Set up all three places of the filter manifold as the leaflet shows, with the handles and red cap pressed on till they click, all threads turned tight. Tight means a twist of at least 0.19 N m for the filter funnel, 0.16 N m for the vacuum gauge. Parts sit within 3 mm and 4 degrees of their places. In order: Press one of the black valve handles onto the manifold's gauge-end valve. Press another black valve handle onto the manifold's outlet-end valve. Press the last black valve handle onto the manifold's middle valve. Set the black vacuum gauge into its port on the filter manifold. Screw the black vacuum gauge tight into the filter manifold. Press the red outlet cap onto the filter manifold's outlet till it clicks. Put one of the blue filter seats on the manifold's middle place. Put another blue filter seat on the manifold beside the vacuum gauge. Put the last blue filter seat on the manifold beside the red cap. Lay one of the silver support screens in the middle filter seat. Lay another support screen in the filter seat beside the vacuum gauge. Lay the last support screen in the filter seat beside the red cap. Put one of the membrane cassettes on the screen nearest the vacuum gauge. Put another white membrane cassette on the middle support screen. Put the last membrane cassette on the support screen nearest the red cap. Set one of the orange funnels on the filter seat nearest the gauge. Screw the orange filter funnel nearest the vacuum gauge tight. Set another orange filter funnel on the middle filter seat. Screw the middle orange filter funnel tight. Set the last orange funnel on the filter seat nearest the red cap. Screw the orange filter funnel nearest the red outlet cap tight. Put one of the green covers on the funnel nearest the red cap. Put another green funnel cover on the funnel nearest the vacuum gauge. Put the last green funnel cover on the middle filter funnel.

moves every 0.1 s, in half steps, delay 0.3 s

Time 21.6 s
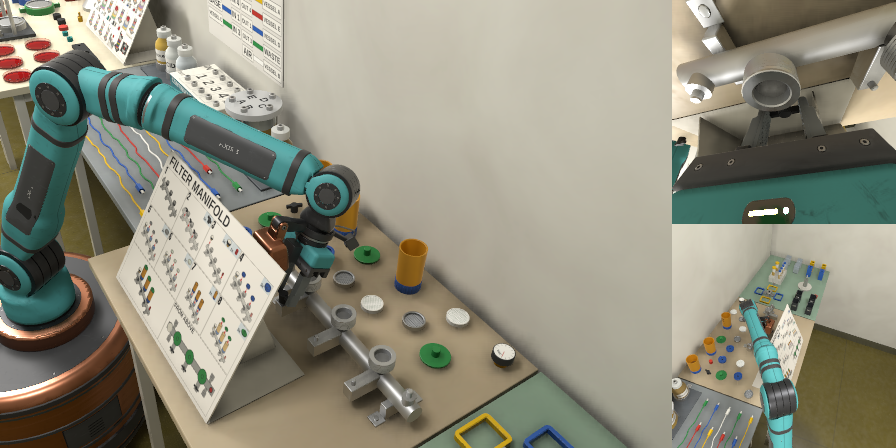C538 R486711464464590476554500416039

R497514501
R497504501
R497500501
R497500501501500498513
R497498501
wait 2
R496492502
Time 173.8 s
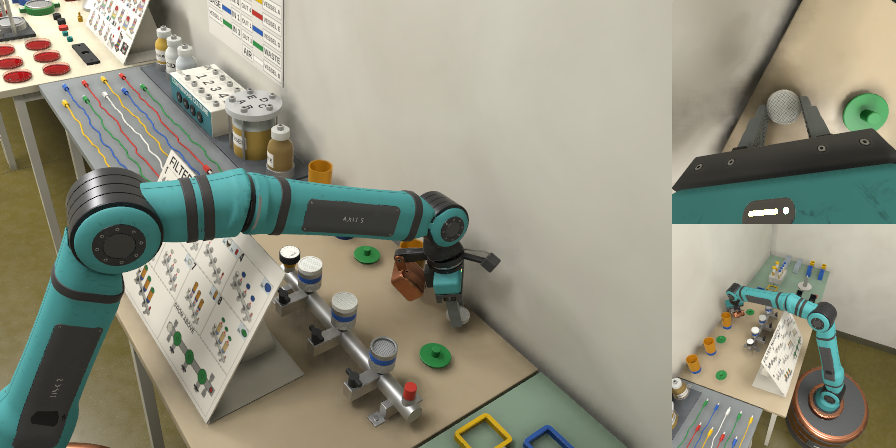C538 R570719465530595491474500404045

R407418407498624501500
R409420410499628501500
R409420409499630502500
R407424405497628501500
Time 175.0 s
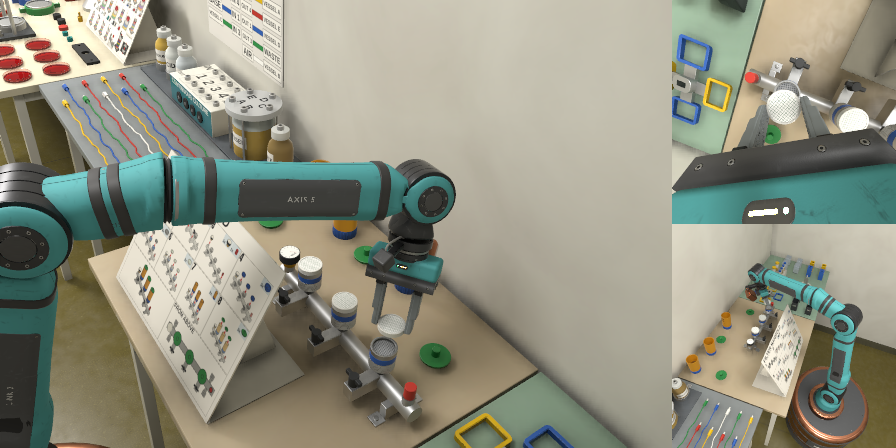C538 R531689425488595472409501541045

hold
hold
hold
hold
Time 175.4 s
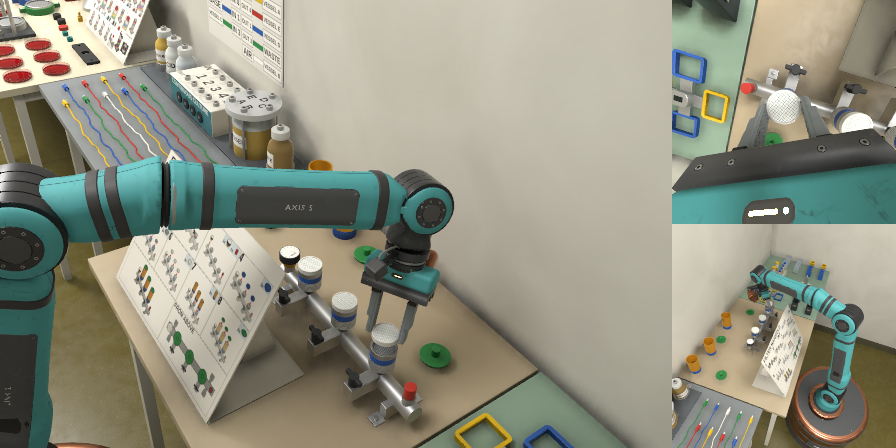C538 R529692424486595472411500545045

R499504498
R499512498
R499520498
R497522499
R497520499
R497514499
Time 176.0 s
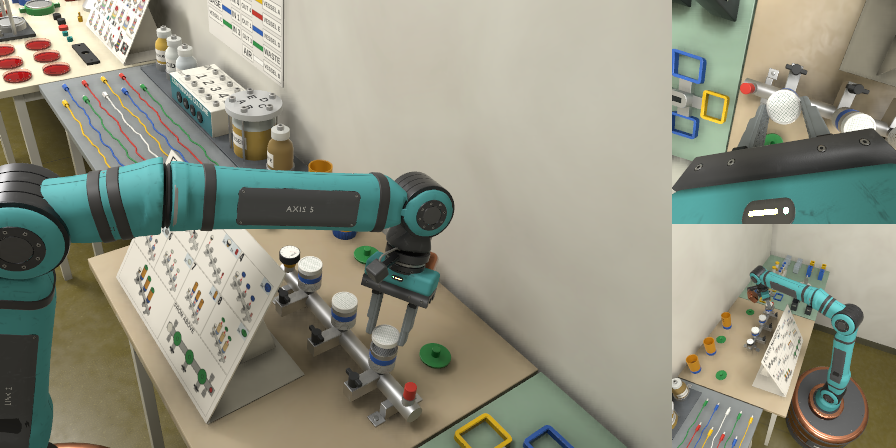C538 R529693424486595472411500545045

R497510499
R497506499
hold
R499500498502500499513
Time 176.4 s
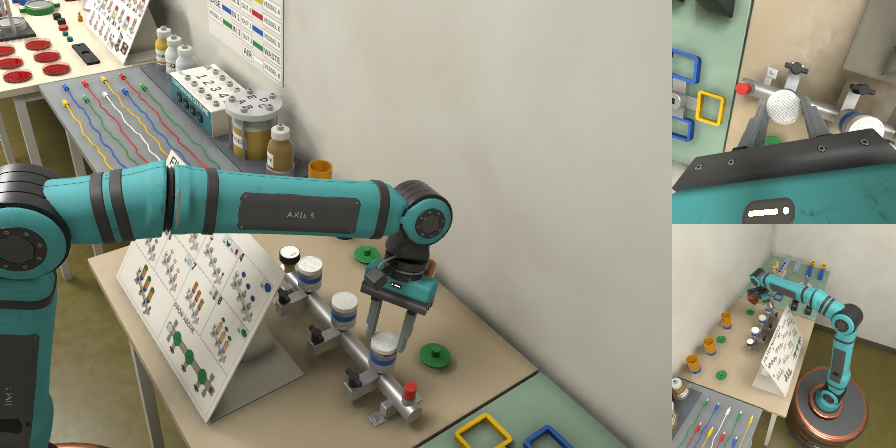C538 R529697424486595472411500545045

hold
hold
R496498497
hold
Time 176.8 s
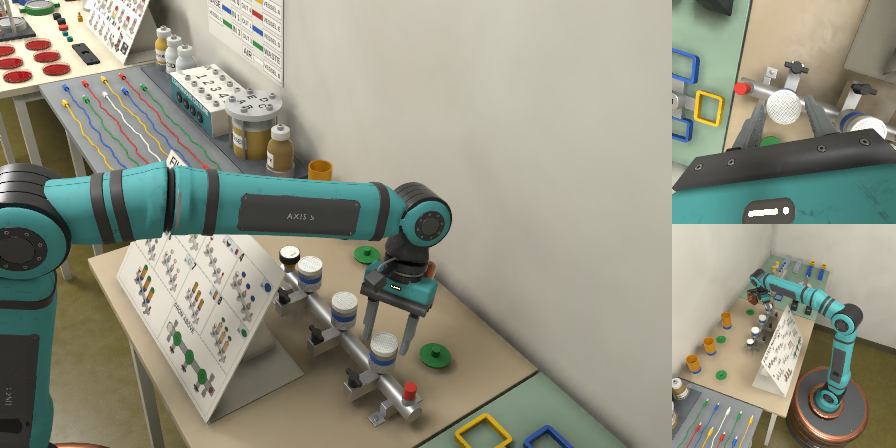C538 R529698424486595473411500545058

hold
hold
R499484498
R499470503
R496450518500506500500
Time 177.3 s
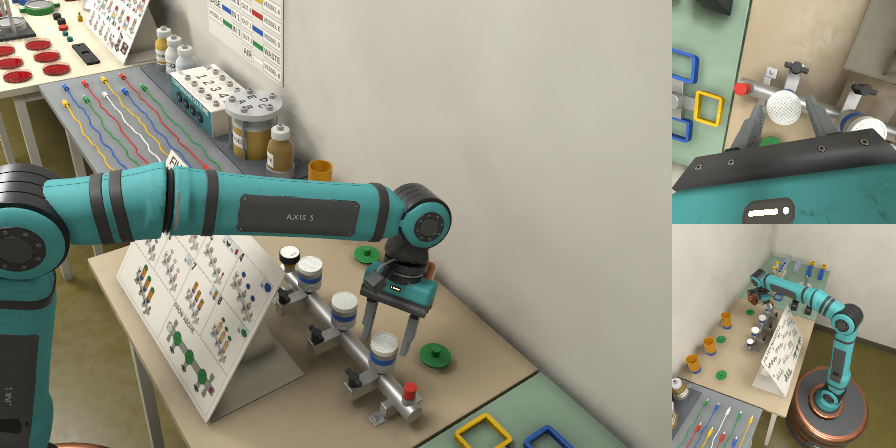C538 R529698424486595473411500545058

R492440542500514500500
R489444582500530500500
R485458618500544500500
R482478644500560500500
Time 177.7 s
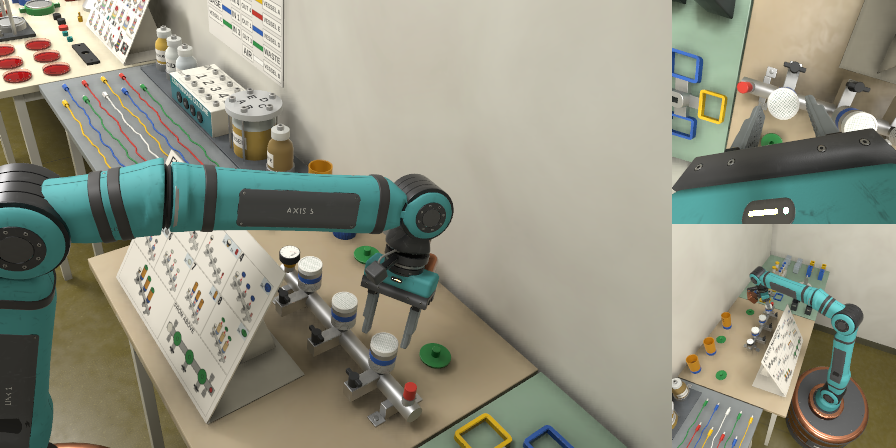C538 R529693425485595473412500547058

R481492656502570499516
R479500660503580495500
R479504662507586490500
R478506663508590486500
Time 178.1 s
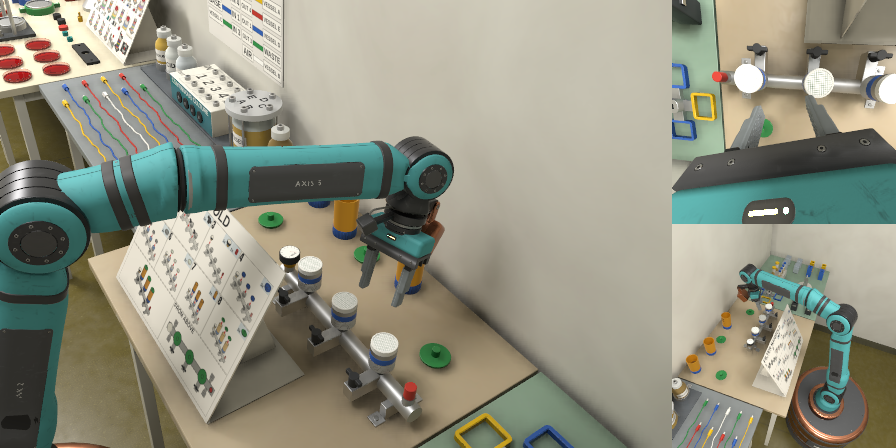C538 R527687449478595479431500572066

R479504663507592483500
R481506665506592481500
R481506664503592480500
R481506665500590478500
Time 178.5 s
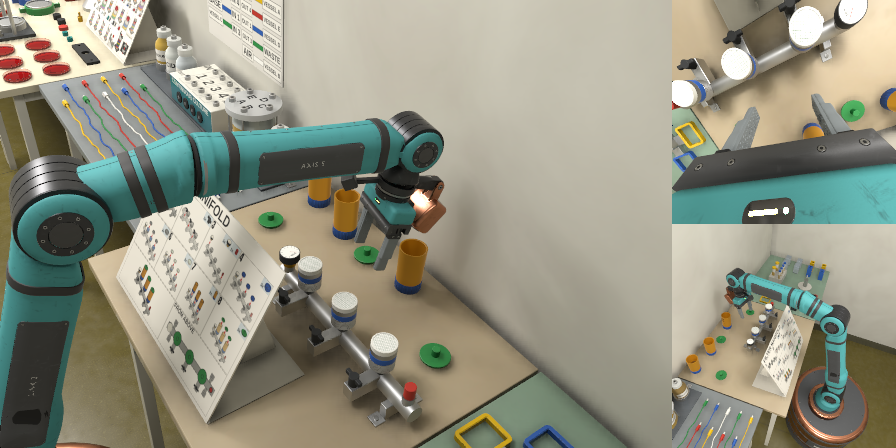C538 R524687473477597491469501595074

R479506664500586478500
R481506663497580480500
R481510659495574483500
R482518644495560487500
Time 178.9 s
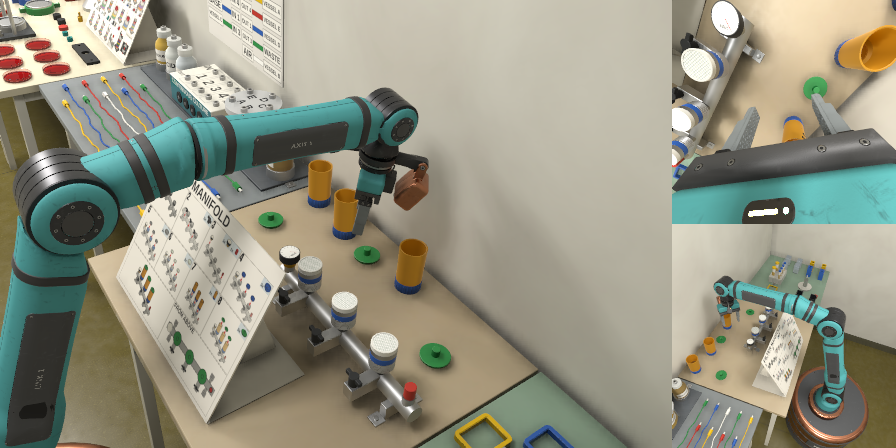C538 R521689501487599501522502598074

R484528621496546489500
R489532580498530494500
R492530545499516496500
R496520517
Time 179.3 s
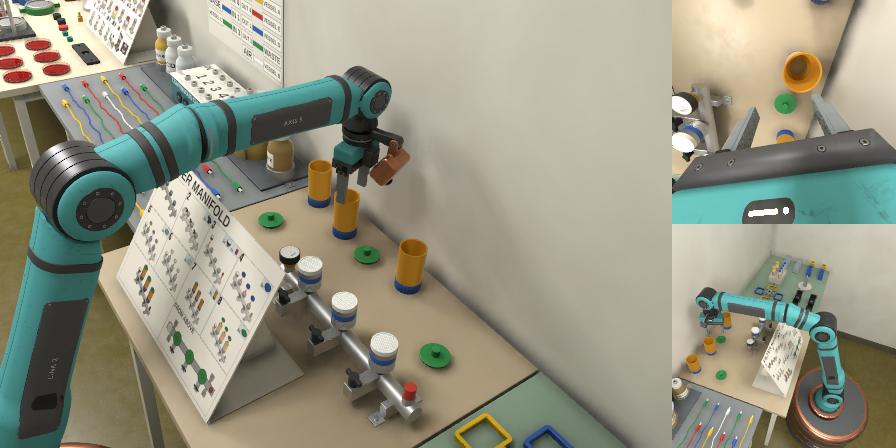C538 R518691527497600501559501581074

hold
hold
hold
hold
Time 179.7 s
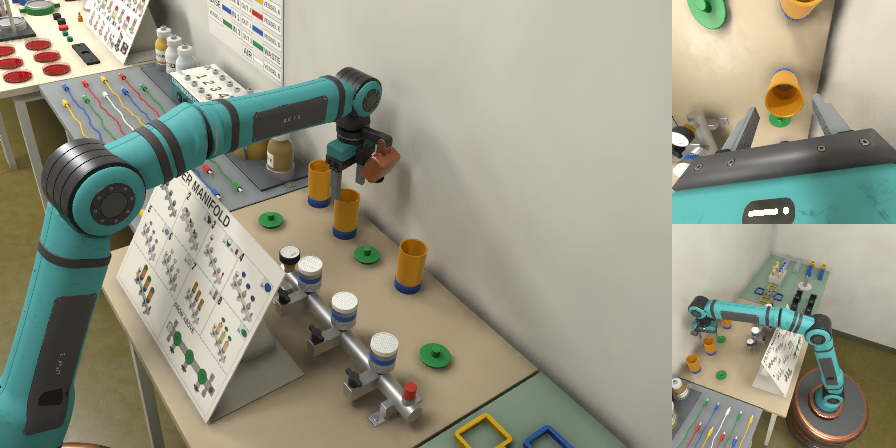C538 R518696535500600500567500575074

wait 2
R497512500
R499528499
R499544499
R499550499
R497546500
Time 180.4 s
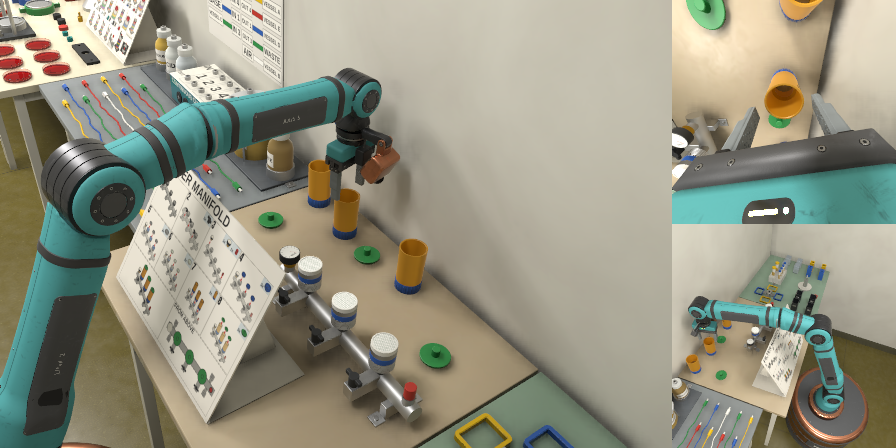C538 R518697535500600500567500575074

R496538498
R499524499
R497514497
R499506499
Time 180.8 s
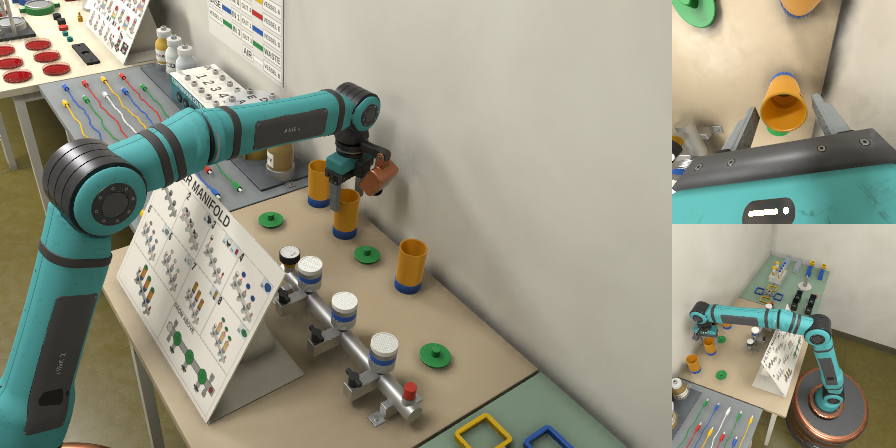C538 R518705535500600500567500575074

hold
hold
R499496499500500500480
hold
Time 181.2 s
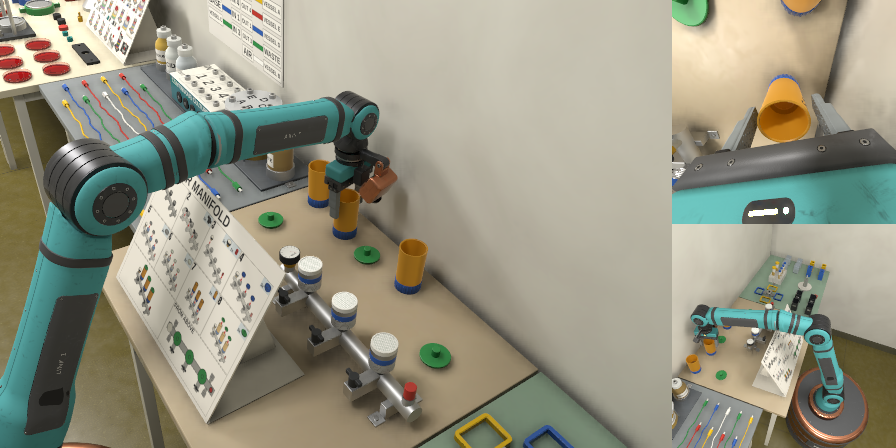C538 R518709535500600500567500575074

hold
hold
hold
R497496500500500500496
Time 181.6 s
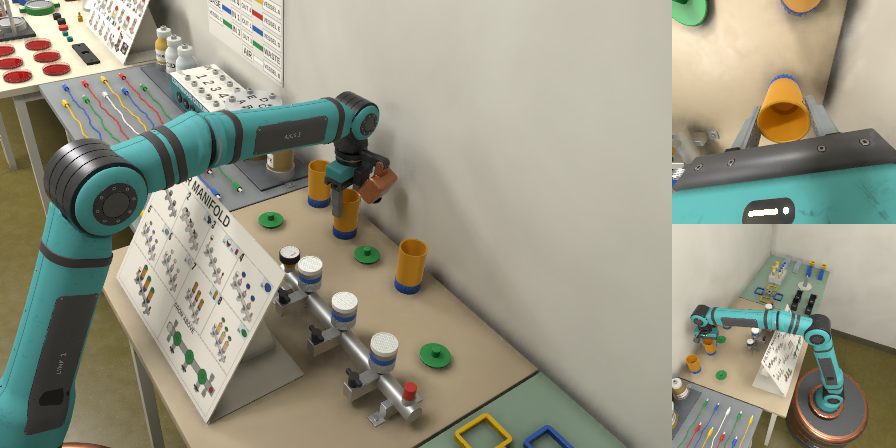C538 R518709535500600500567500575057

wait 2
R497484497
R492468494500494500500
R473446481500472500500
R450432467500444500500
R431428450500412500500
R425434442502388499500
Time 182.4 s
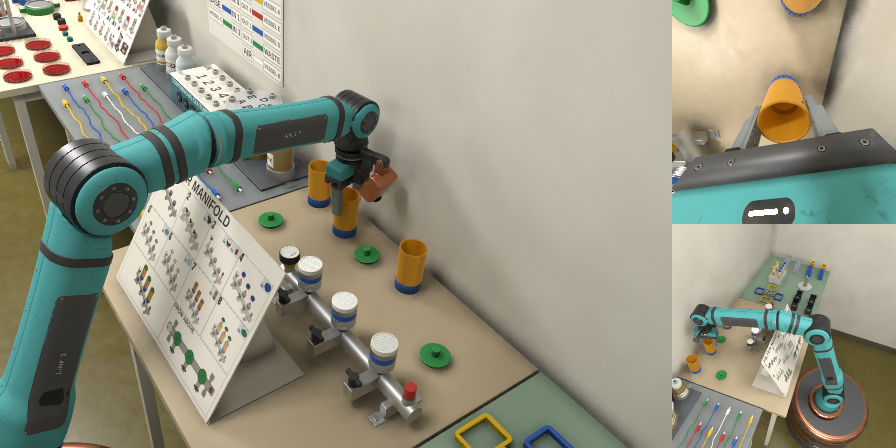C538 R517707535500600500565500576057

R430446438500376500500
R439456439501370502500
R446462441500368502500
R454464441500368500500
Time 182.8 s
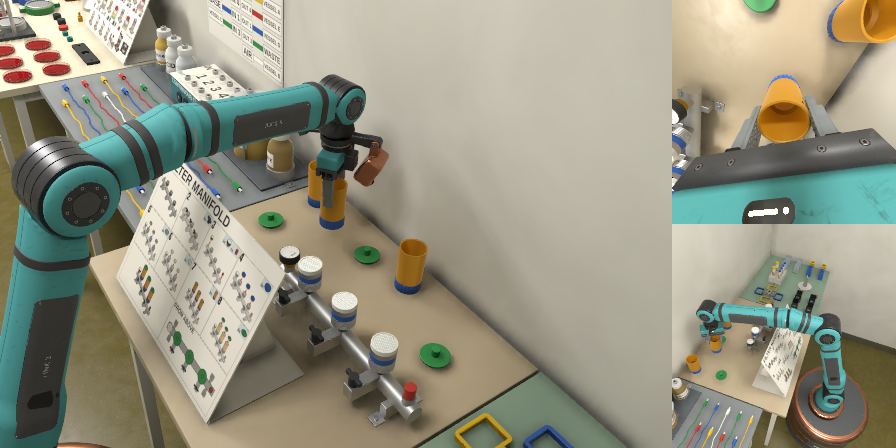C538 R508697528500600500528500596057

R459462442500368500500
R466464441500368500500
R471464440500366500500
R476466440500366500500
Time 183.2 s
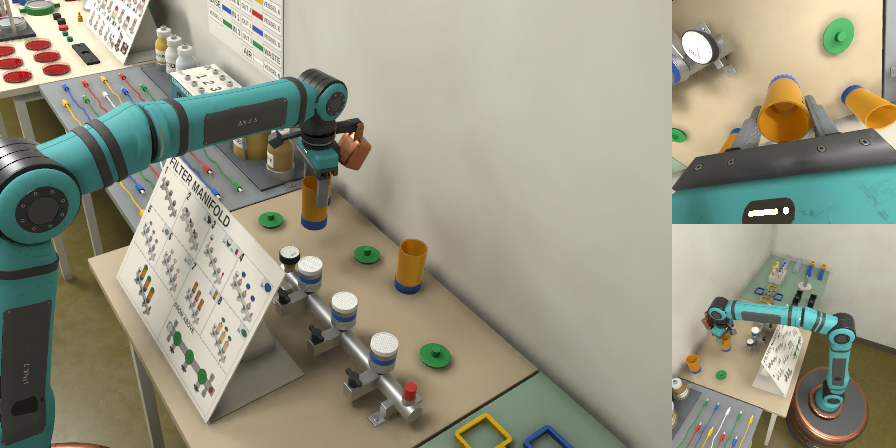C538 R498690517500600500445500583057

R480466438500368500500
R485466438501368502500
R489466437500370502500
R494466435500372500500
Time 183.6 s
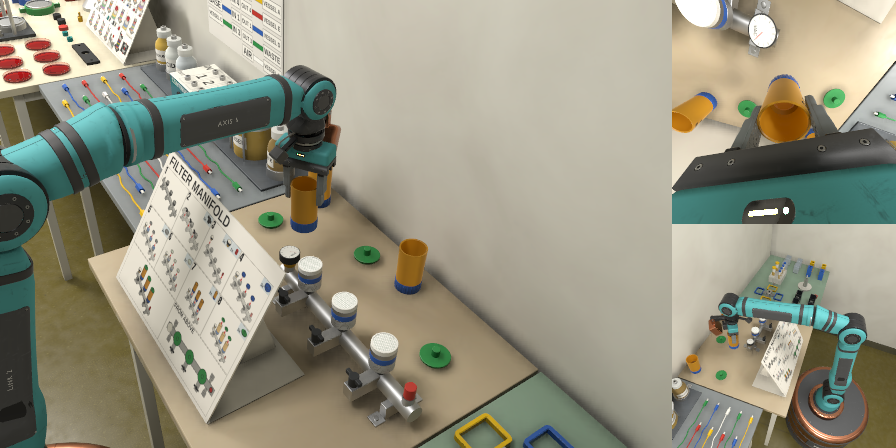C538 R493684507501600500402500520057

R497464430500372500500
R501464428498374499500
R508464425498374499500
R513466421500378500500
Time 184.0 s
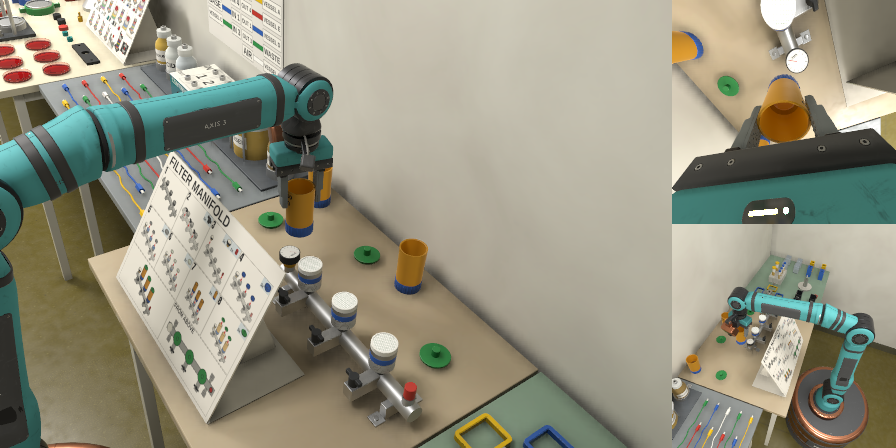C538 R492680498500600501411500455057

R520472416500384500500
R524480416500394500500
R523494428498416498500
R516510449498444498500
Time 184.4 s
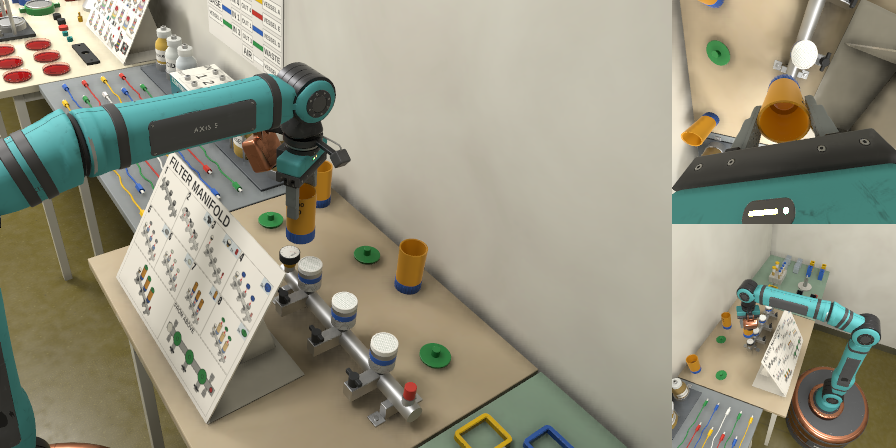C538 R493674484500600501473501404057

R509514471498470500500
R502510486
hold
hold
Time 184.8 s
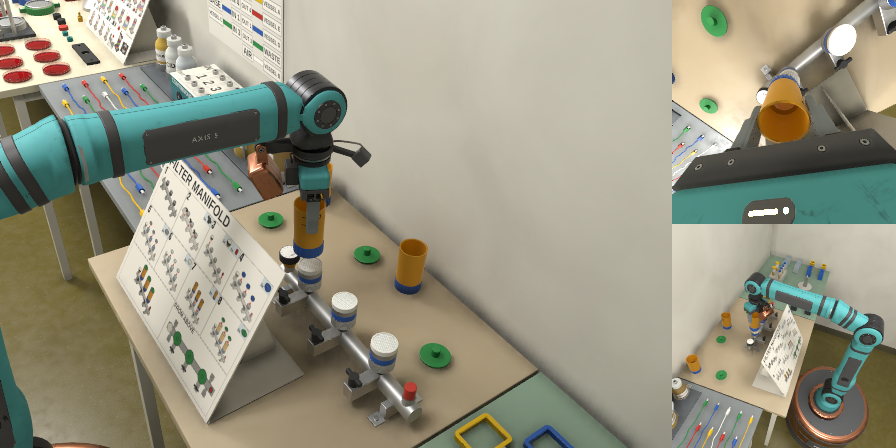C538 R497673474500600500517500401057

hold
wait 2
R498504498
R500512498
R500518498
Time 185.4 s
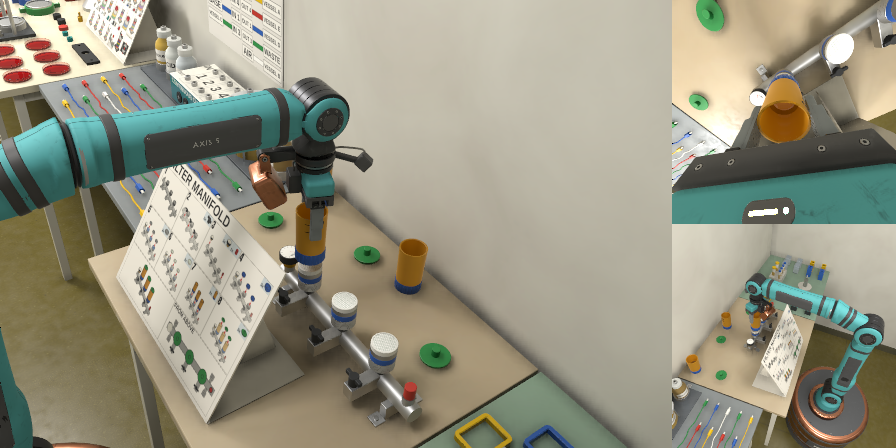C538 R498674472500600500522500402057

R498522498
R496520499
R496518499
R498516500
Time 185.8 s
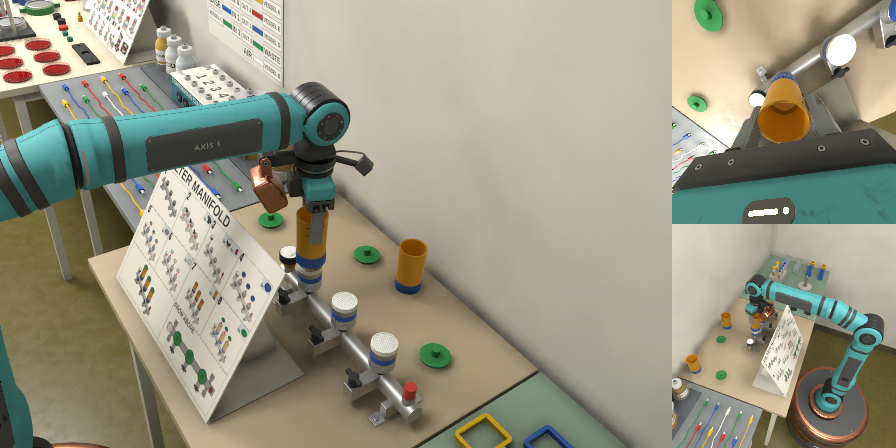C538 R498677472500600500522500402057

R498520498
R498524498
R497526497
R498526500
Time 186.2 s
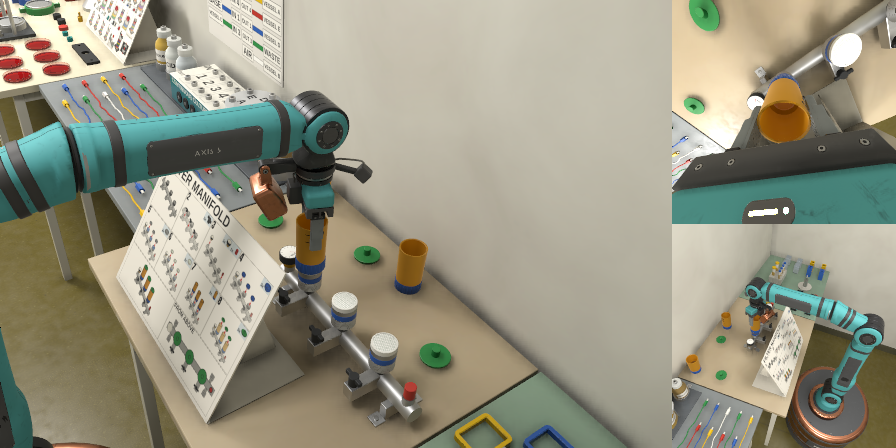C538 R498681472500600500522500402057

R498524500
R498518500
hold
hold
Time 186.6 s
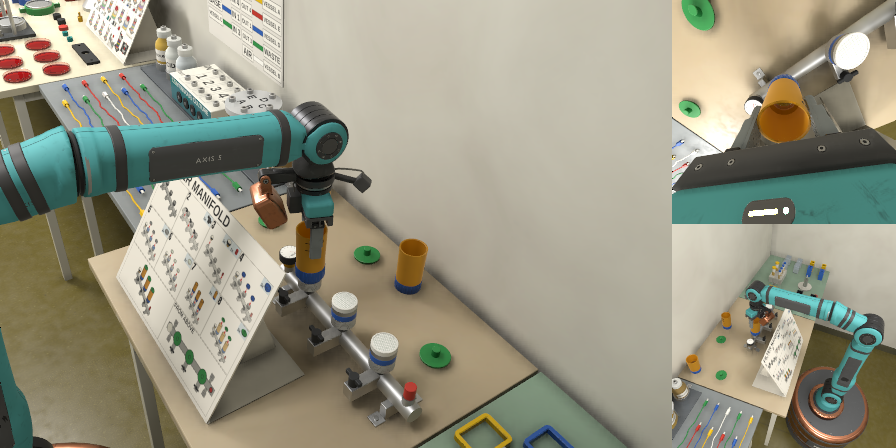C538 R498685472500600500522500402057

hold
R498500500500544498500
R498500500500588498500
R498500500500624498500
R498500498500634500500
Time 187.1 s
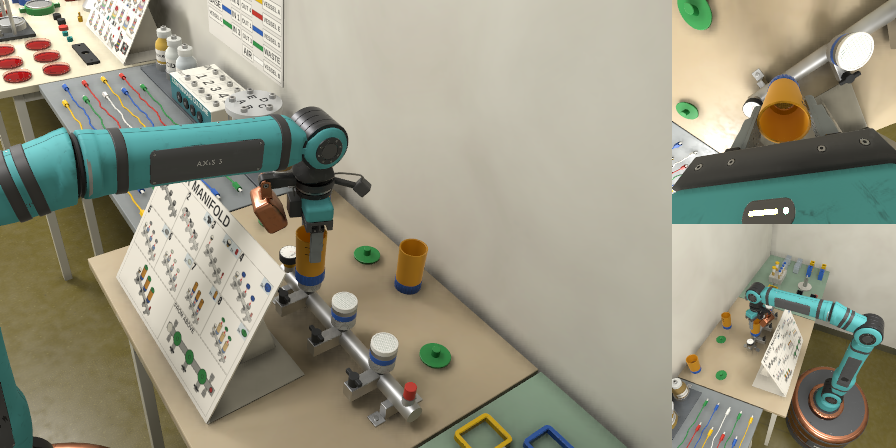C538 R498687472500600500521500402057

R498500498500638500500
R497500499500638500500
R497500499500638500500
R497500500500638500500
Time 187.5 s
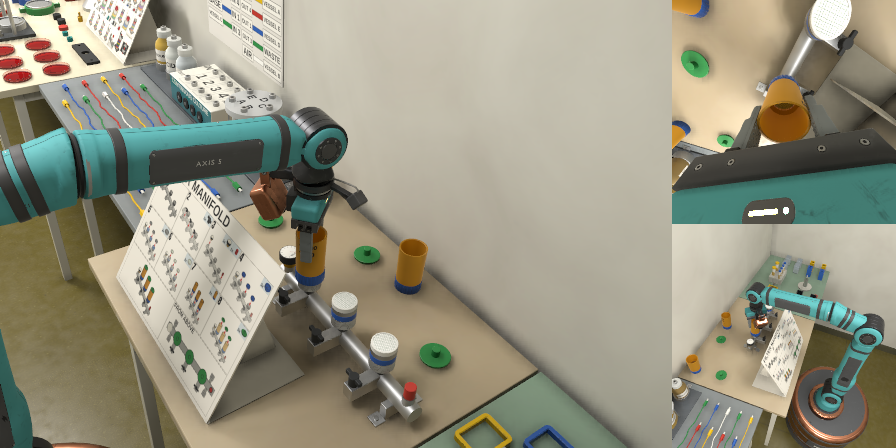C538 R498687472500600500464500407057

R498500499500638500500
R498498499500638500500
R498498500500638500500
R498498500500638500500
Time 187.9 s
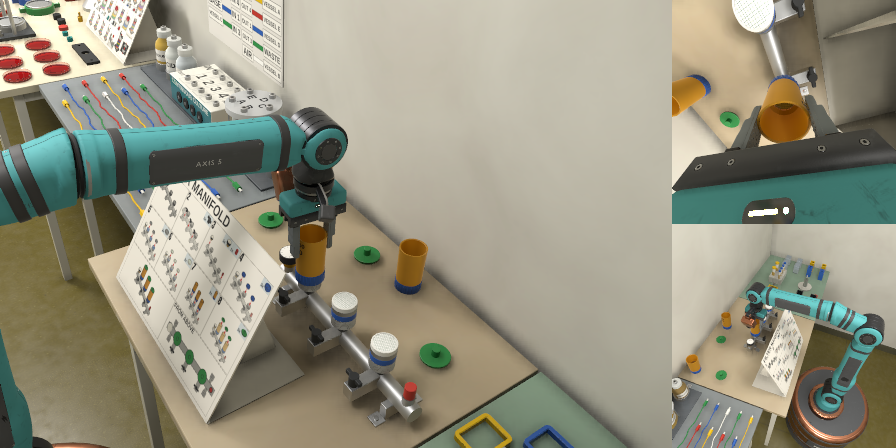C538 R498687472500600500404500471057

R498498500500638500500
R498498501500638500500
R497498499500638500500
R499498499500638500500
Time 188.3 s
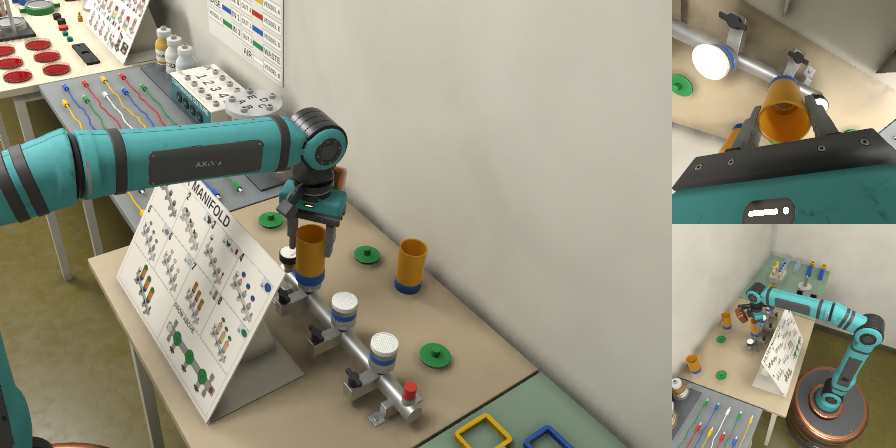C538 R498687472500600500413500549057

R498498499500638500500
R498498499500638500500
R498498500500638500500
R498498500500638500500
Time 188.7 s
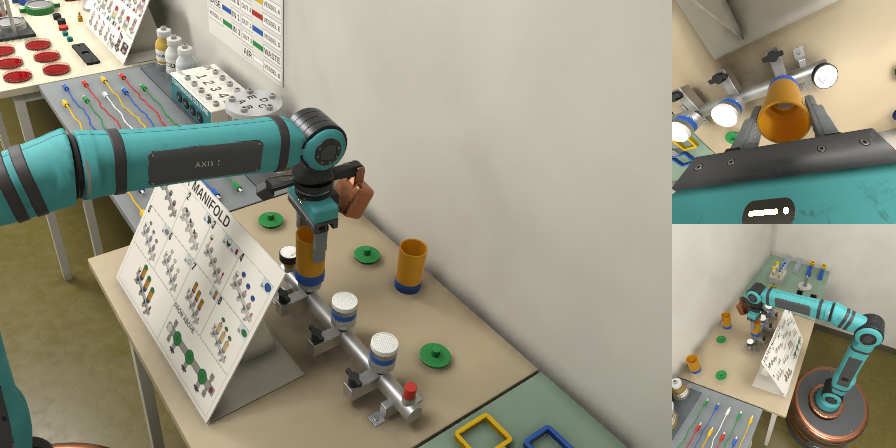C538 R498687472500600500465500594057

R500498498500638500500
R499498498500636500500
R499498498500636500500
R498498499500636500500
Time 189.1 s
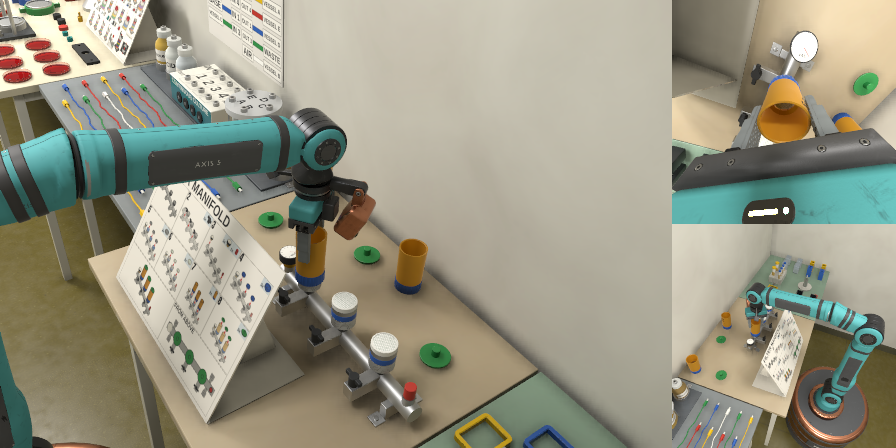C538 R498688472500600500543500590057

R498498499500638500500
R499498497500638500500
R498498498500636500500
R498498498500636500500
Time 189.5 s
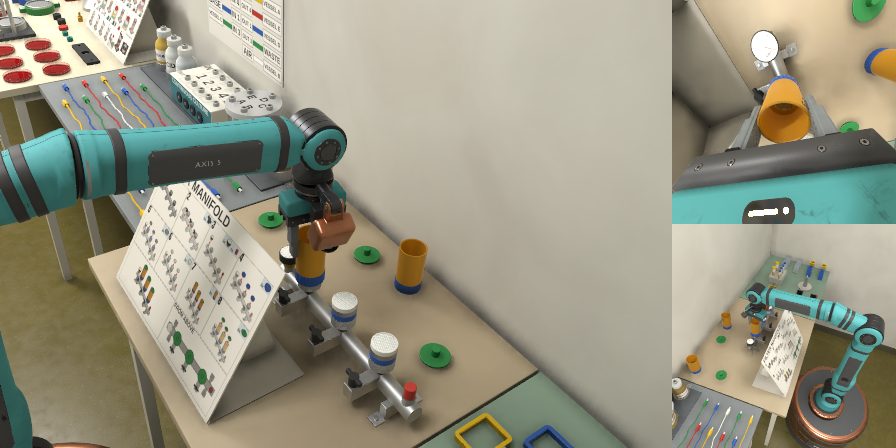C538 R498688472500600500598500522057

R498496499500616500500
R497496499500574500500
R499496498500534500511
hold
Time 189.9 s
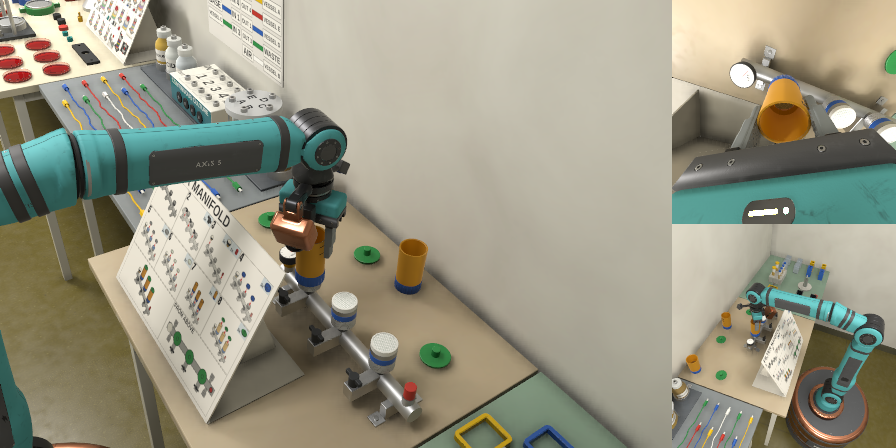C538 R498688472500600500588500453057

hold
R497498497
R496498499500480500500
R496498499500438500500
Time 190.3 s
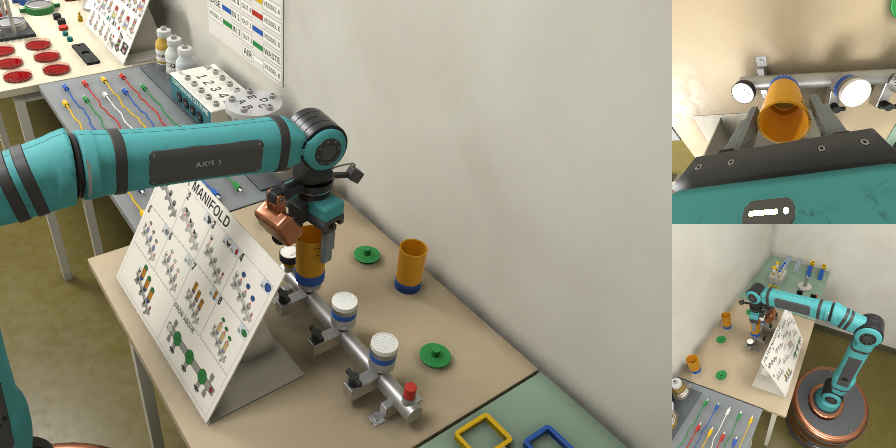C538 R498688472500600500568500427068

R497498500500398500500
R499498498500374500500
R499496498500366500500
R497496499500364500500
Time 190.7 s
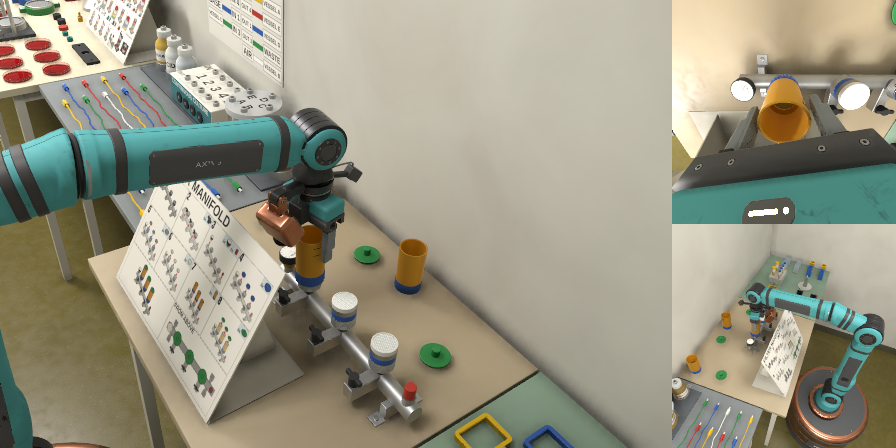C538 R498688472500600500577500436068

R498496498500362500500
R498498498500362500500
R499498498500362500500
R496498498500362500500
